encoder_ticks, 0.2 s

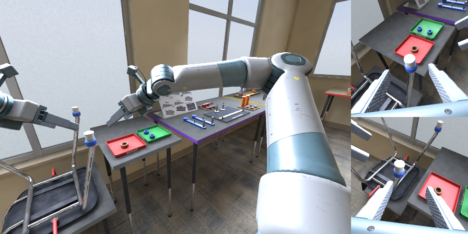R joints -27 123 44 121 -97 43 49, 648 -288 266, 75 25 -61, 31 -95 0, 70. L joints 85 8 -47 87 -112 82 12, 718 -124 271, 43 -65 -62, -83 -55 0, 80. Torso joints 453. Base. Camera 120 -67 478, 66 -66 -36, -71 -71 0
1736,3449,2543,3422,948,2532,2603,70,3015,2144,1517,3038,769,2977,2186,80,453,0,0,2048

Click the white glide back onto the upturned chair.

1736,3448,2543,3422,948,2532,2603,70,3020,2153,1521,3050,777,2987,2192,80,453,0,0,2048
